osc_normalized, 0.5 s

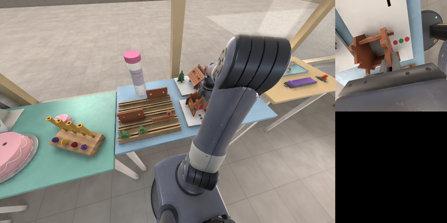R 419 -197 140, 0 0 -100, -100 4 0, 8. Base. Head -14 53. Camera 13 135 668, 58 -14 -80, -24 -97 0

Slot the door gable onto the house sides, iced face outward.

[-0.001, 0.001, -0.082, 0.000, 0.000, 0.000, 0.90, 0.000, 0.000, 0.000, 0.000, 0.000]
